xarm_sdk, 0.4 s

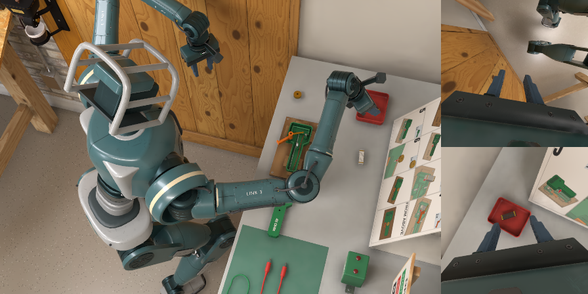R 678 -237 88, 53 -9 -84, -18 -98 -1, 63. L 338 161 89, -2 0 -100, -100 6 2, 40. Base. Camera -85 -829 1532, 19 44 -88, 84 -54 -8
right.set_servo_cartesian([678.2, -236.9, 87.8, -179.5, -32.7, -10.7])
right.set_gripper_position(485)
left.set_servo_cartesian([338.2, 161.0, 88.6, 178.9, 0.1, -93.2])
left.set_gripper_position(310)
base.move(0.0, 0.0, 0.0)

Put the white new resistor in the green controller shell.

right.set_servo_cartesian([621.8, -282.9, 88.4, -180.0, -31.9, -26.3])
left.set_servo_cartesian([338.3, 160.9, 88.6, 178.9, 0.1, -93.2])
